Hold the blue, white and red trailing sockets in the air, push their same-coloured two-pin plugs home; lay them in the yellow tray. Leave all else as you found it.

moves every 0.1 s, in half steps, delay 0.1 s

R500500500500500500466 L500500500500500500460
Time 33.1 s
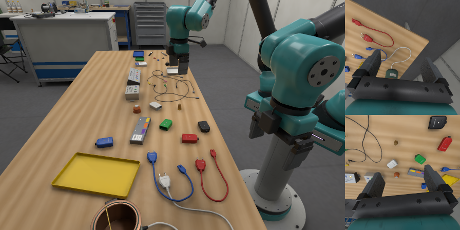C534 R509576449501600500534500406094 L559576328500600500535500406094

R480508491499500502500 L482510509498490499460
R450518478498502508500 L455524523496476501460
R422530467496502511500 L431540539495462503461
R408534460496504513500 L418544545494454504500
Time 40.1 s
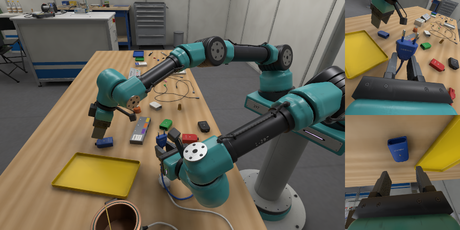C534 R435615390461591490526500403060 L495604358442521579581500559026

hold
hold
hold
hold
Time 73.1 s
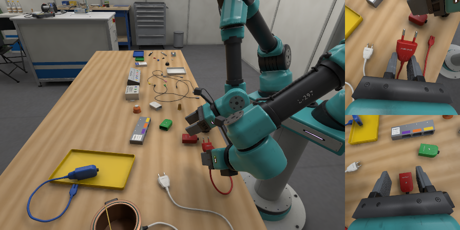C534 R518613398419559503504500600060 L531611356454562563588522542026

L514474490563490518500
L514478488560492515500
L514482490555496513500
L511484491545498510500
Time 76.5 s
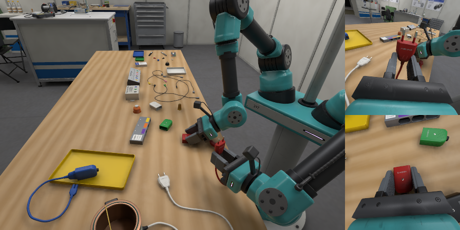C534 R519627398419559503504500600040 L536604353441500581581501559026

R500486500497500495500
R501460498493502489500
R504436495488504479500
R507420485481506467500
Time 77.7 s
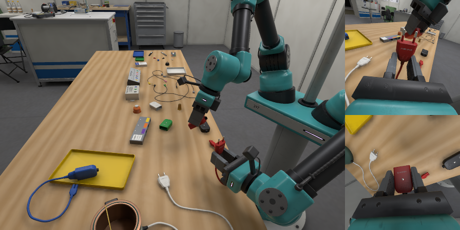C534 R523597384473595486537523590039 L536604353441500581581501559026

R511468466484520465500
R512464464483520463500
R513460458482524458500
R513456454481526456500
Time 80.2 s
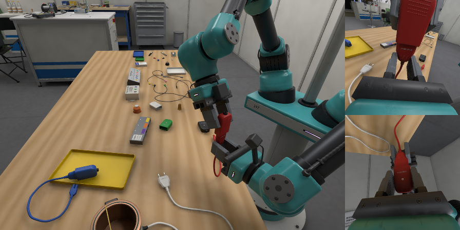C534 R536578353534581453581500559039 L535594353441498581581501559026

R500502500
L500498500
hold
hold
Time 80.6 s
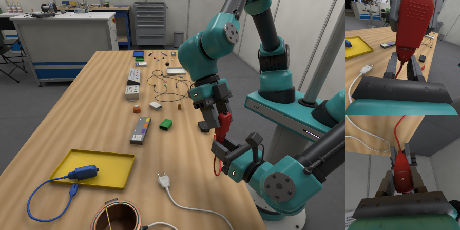C534 R536578353535581453581500559039 L535593353441499581581501559026

hold
hold
hold
hold
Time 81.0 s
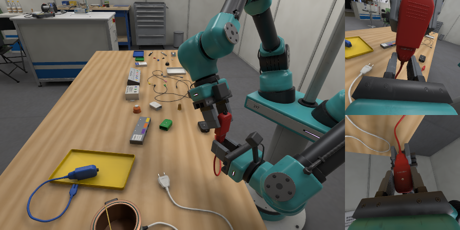C534 R536578353535581453581500559039 L535593353441499581581501559026

L500492500
L500486500
R500502500500500500500 L500480500500500500500
L500478500
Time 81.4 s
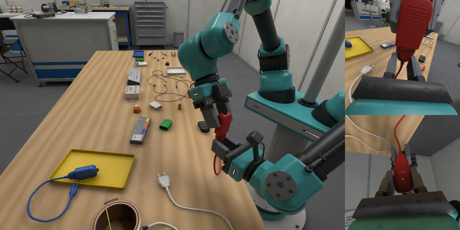C534 R536578353535581452581500559039 L535591353441499581581501559026

L500480500
L500480500
L500482500
L500484500
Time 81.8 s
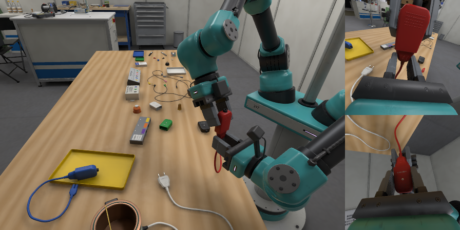C534 R536576353535580452581500559039 L535589353441500581581501559026

R503516499
L500494500
L500502500
L500510500
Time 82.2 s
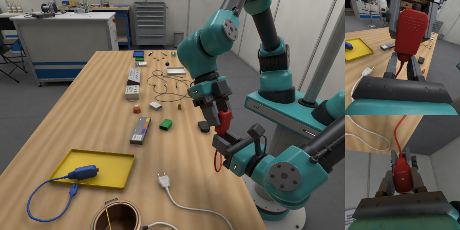C534 R536576354535580451581500559039 L535588353441500581581501559026

L500514500
L500514500
L500512500
hold
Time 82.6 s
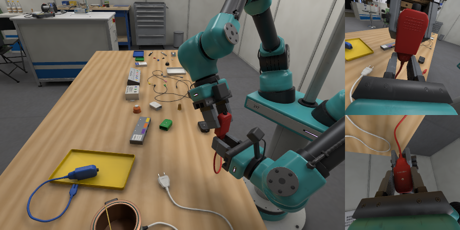C534 R536578353534581452581500559039 L535590353441498581581501559026

L500502500
L500500500
L500500500
hold
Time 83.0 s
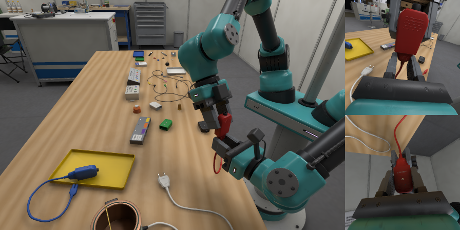C534 R536579353534581452581500559039 L535590353441498581581501559026

hold
hold
hold
hold
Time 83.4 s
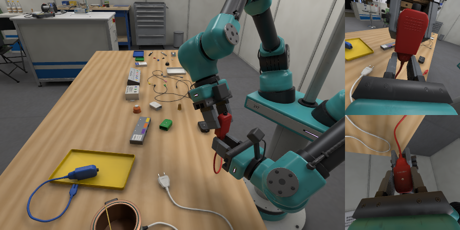C534 R536579353534581452581500559039 L535590353441498581581501559026

hold
L500500500500500500519
hold
hold
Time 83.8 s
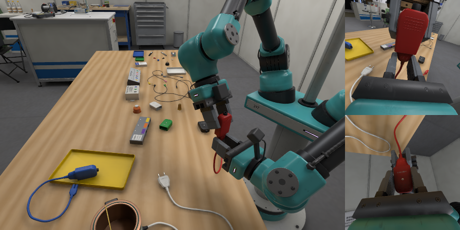C534 R536578353534581452581500559039 L535590353441498581581501559036

hold
hold
hold
R496486501 L507502492497500497500
R489464503499498504500 L516502476491500495500
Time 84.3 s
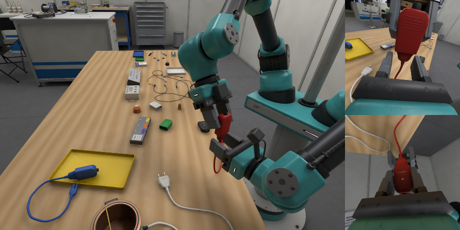C534 R536578353535581453581500559039 L536590353441499581581501559045

R481436507498496508500 L525504462485498493500
R475414507499496510500 L525508454478498491500
R470400509498496512500 L513514458470500488500
R467396510498496512500 L493520468465500485500
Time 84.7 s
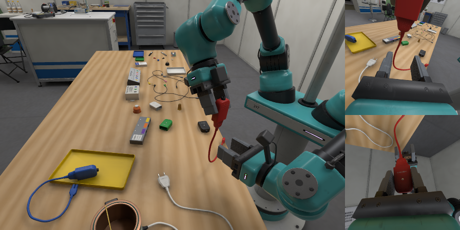C534 R532565354531582452579505561039 L540592346441510580580503559045

R458398512497494516500 L473524485463500484500
R445404514497490522500 L461526496461502483500
R429422517497488530500 L455528502462502481500
R413444522496484539500 L453526504462502481500
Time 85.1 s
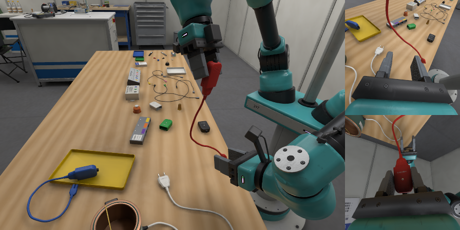C534 R520541358521585452573518565039 L535597341445542572582510556045

R402474525498480546500 L453526502462502481500
R397502526501480551500 L453526502464502482500
R397520526502480551500 L453528502464504482500
R395524527505478550500 L453526502462504481500
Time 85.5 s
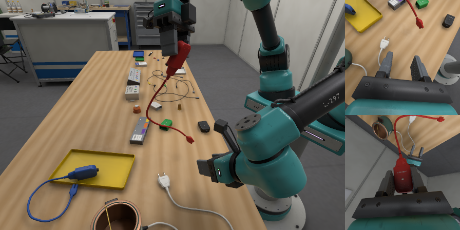C534 R502536362502588453556539574039 L526602341452564560584513552045

R392526528509478551500 L453526502462504481500
R395526527511480552500 L455526502462506481500
R395526527513480550500 L455528502464506480500
R397526528516480549500 L456526500464504480500
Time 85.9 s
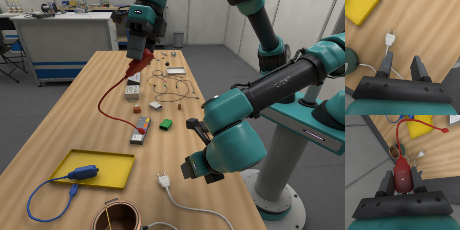C534 R478541368476586456525550583039 L516608340465584541588515545045

R395528527520480548500 L456524500464506480500
R394524529522482549500 L456522500465506478500
R397526526523484545500 L460522500469506479500
R395524527525484546500 L464520501472506483500
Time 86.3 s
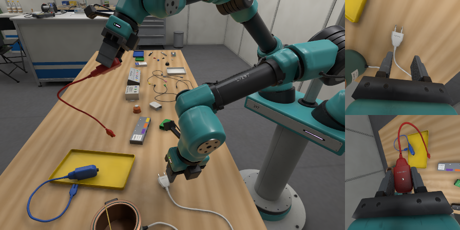C534 R456546374452579462495540591039 L507612340481596519592511538045

R399524526528484545500 L468520500476504484500
R405522526528486543500 L472514502479504487500
R413522522526490536500 L483512501487504489500
R429518519524492531500
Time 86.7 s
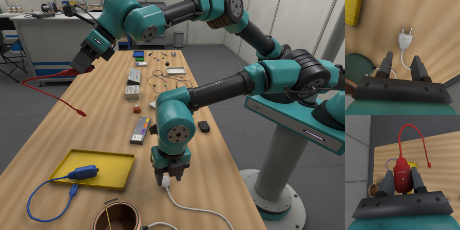C534 R433551380432567471474516595039 L499616340493600501594506533045

R450512511516494522500 L498502499498500499500
R477504505 L500498500
R496504501501500503500
hold
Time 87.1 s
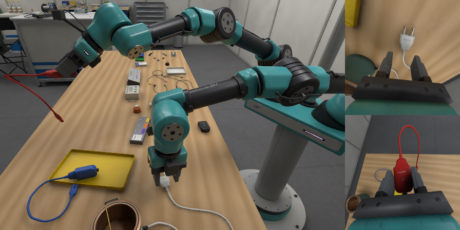C534 R423553383423559475469500595039 L499617340495600498595505532045

hold
hold
hold
hold
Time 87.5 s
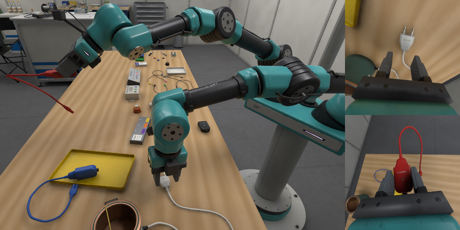C534 R423554383423559475469500595039 L499617340495600498595505532045

hold
hold
hold
hold
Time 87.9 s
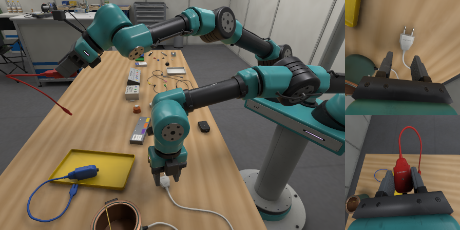C534 R423554383423559475469500595039 L499617340495600498595505532045

hold
hold
hold
hold
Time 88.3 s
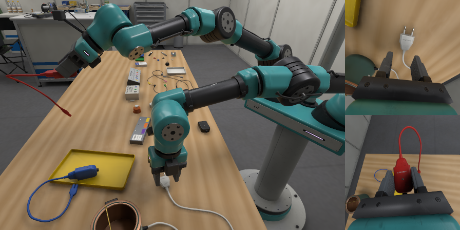C534 R423554383423559475469500595039 L499617340495600498595505532045

hold
hold
hold
hold
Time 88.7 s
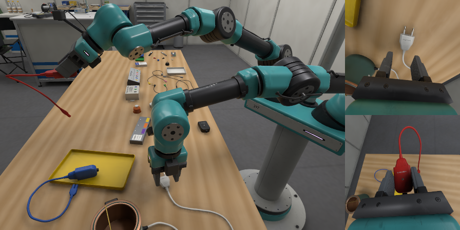C534 R423554383423559475469500595039 L499617340495600498595505532045

R496526494
R493556489
R490582486
R490592484
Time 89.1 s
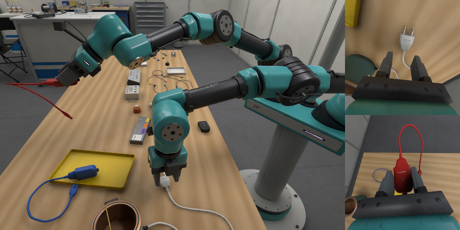C534 R422564381423559475469500595039 L499617340495600498595505532045

R492602480
R495602477
R502600473
R508598469
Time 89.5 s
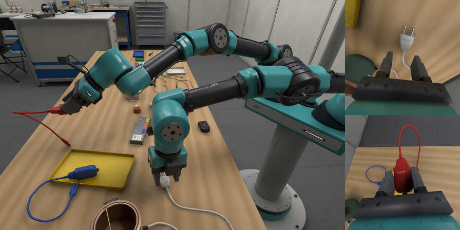C534 R421587376423559475469500595039 L499617340495600498595505532045

R514598464
R517598461
R516594463
R515592465
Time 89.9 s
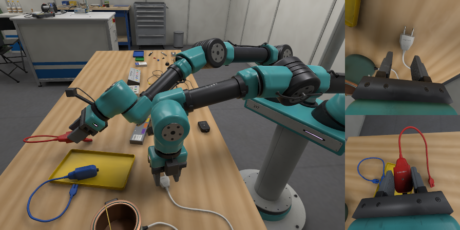C534 R424606369423559475469500595039 L499617340495600498595505532045

R513582473
R508568482
R503552490
R501538496
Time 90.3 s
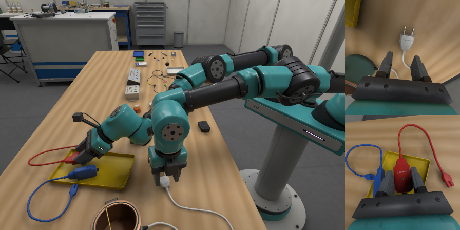C534 R426623364423559475469500595039 L499617340495600498595505532045

R500518500
hold
hold
hold
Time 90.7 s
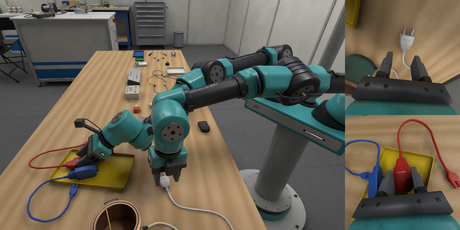C534 R426626364423558475469500595039 L499617340495600498595505532045

hold
R499502502501500498512
hold
R502502501
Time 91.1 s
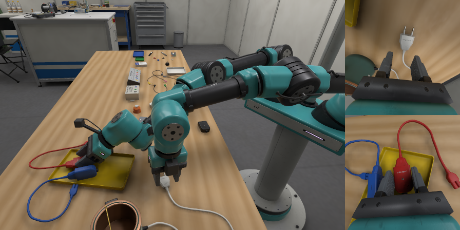C534 R426626364423559475469500595046 L499617340495600498595505532045

hold
hold
hold
R506480506499502496500
R514460515496504492500
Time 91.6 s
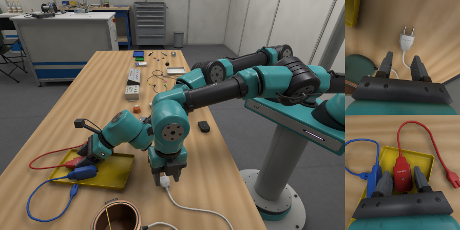C534 R426626364423559475469500595051 L499617340495600498595505532045

R521442534494508487500
R529444553492512480500
R537456573490514474500
R547476589489518469500
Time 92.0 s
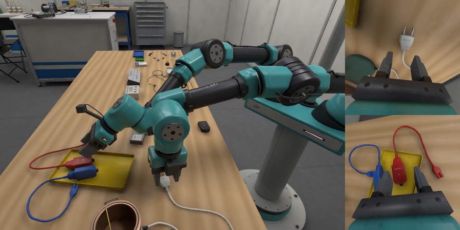C534 R430615371427565477475507597051 L499617340495600499595505532045

R551494596490522467500
R555504597490524467500
R555508596490524467500
R555508596491524468500
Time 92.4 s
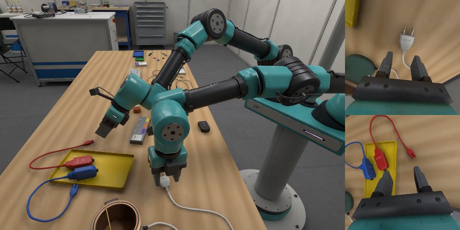C534 R441613391441578481494519598051 L499617340495600499595505532045

R557508598493526468500
R557508598495528469500
R555508596495528469500
R555508597497528470500
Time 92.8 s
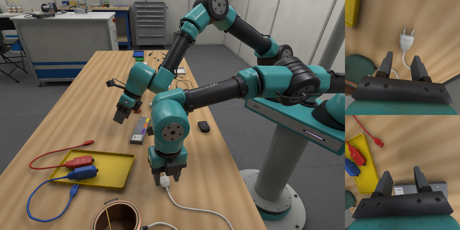C534 R455614415459590487521523595051 L499617340495600499595505532045

R555506597499528470500
R555506597499528470500
R555508596501530471500
R553506595503530472500
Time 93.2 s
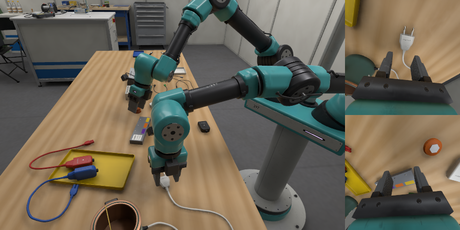C534 R465615434474596491542519589051 L499617340495600499595505532045

R550506592505528472500
R548504585504526474500
R542504572505522478500
R532502557506518483500
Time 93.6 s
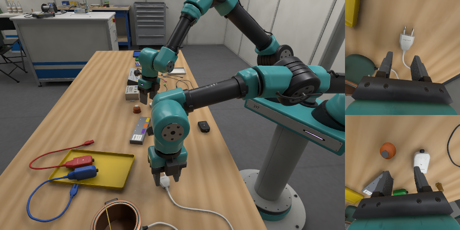C534 R476616453493600497563507578051 L499617340495600499595505532045

R517504531503510490500
hold
hold
hold
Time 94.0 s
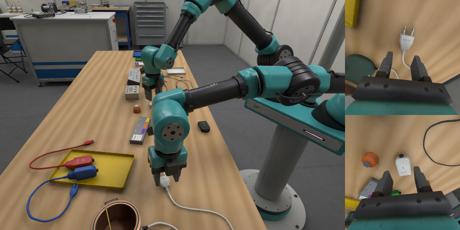C534 R481617461500600500569500572051 L499617340495600498595505532045

R502520501500500500508 L503520497500498500500
R504540499 L508538496
R504550499 L508546496500498500500
R503548499 L503542497500498500500
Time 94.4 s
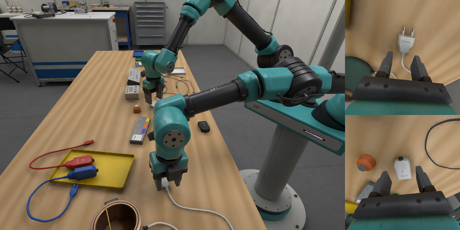C534 R482622461500600500569500572059 L500622339495600498594505533045

R503540499 L501540498
R503528499 L500528500
R503514499 L500514500
R500506500 L500506500
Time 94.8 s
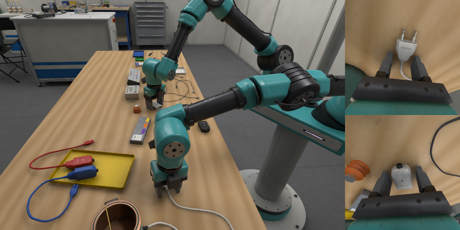C534 R482630461500600500569500572059 L500629339495600498594505533045

R500500500
hold
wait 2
R500500500500500500460 L500502500500500500460
R500500500500500500460 L500502500500500500460
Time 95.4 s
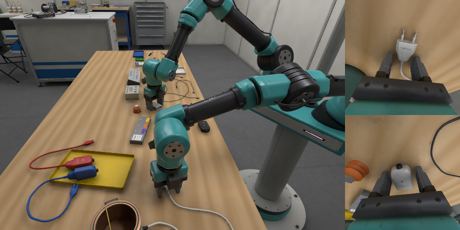C534 R482630461500600500569500572059 L500629339495600498594505533045

R500500500500500500460 L500502500499500502460
R500500500500500500460 L501502498499500502466
R500500500500500500460
hold
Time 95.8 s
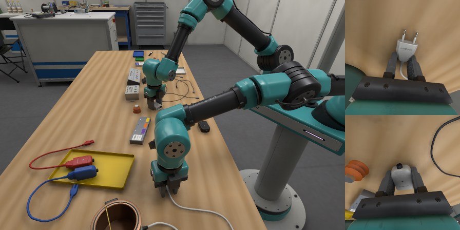C534 R482630461500600500569500572040 L500629339495600498594505534027

R500486500497508497500 L498494499502500501500
R501460498492522493500 L497480501507500504500
R503436490487536487500 L497466501511498510500
R505422477483552480500 L499456502517496512500
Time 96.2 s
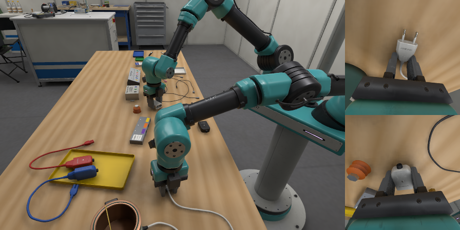C534 R482626461502600497575501566039 L500628339494600500594506534026

R508424454481562473500 L501456504524494516500
R513440433483564469500 L500460506529494520500
R514452416484566465500 L503468505533494521500
R515462408486564464500 L504474506536494520500
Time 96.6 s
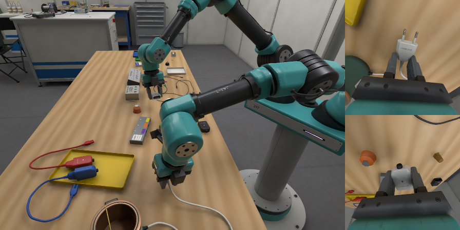C534 R485610449517596478597488522039 L500618340479596519591512540026

R516468404488564460500 L505480504538494520500
R517468402489562456500 L504484506537494522500
R517468402492558453500 L507488504538494520500
R516468404494556452500 L505486504538496520500
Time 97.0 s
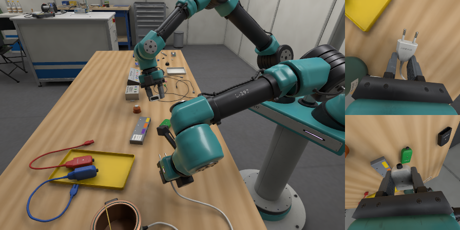C534 R488602428530586459589459478039 L501614341463583542587514547026

R516468404498554449500 L507486504538496519500
R516466404499554445500 L507486504540496519500
R517466402499550443500 L507486504540498519500
R515468406500548441500 L508486502538498519500
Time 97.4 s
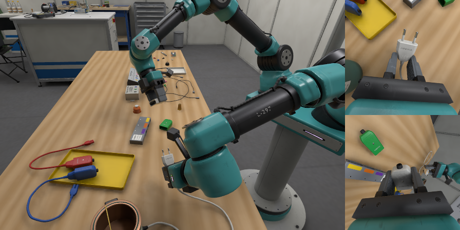C534 R491595410540574446557434452039 L502611342452565560584513553026

R516468404503544438500 L508486502540498519500
R516466404506540437500 L508486502540498519500
R515466406506538435500 L508486501539500517500
R516466404507534433500 L508484501537500516500
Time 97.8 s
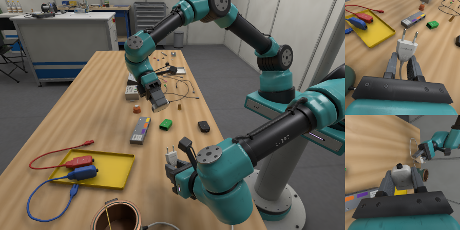C534 R495588389549556433505422438039 L504608343444538573581508558026

R515466406509530432500 L508488501533500515500
R515466408510526430500 L508490501529500514500
R515466406511524428500 L507492498526500510500
R515470406511520428500 L504492499522502509500
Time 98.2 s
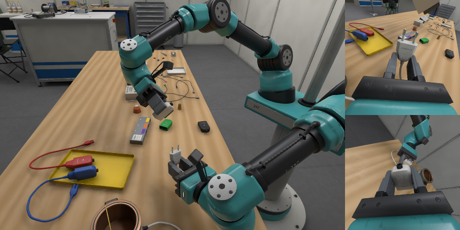C534 R499579366556531424448442438039 L506604343441510580580502560026

R521474408511514428500 L504496501515502507500
R528486414512510430500 L503498499
R530496426511506440500 L501498498502500501500
R532506441508504454500 L500500500
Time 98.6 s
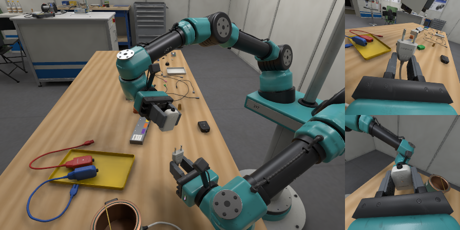C534 R504574347559508420422483440039 L506603343441500581581500559026

R524508464505502470500
R511506485502502486500
hold
hold
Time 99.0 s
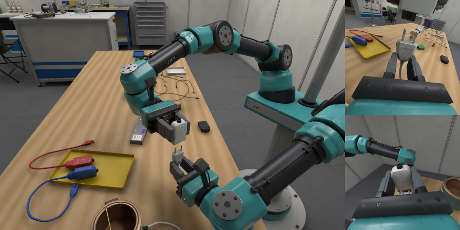C534 R508575341559500419419500441039 L506604343441500581581500559026

L500490500502498501500
L499480502502496501500
L497474501503496499500
L497476501503498499500
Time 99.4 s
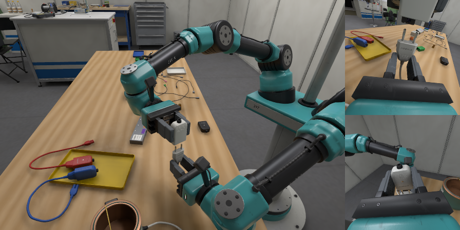C534 R508575341559500419419500441039 L506601343440499580580499560026

L500476500
L501474498
L500478500
L500484500
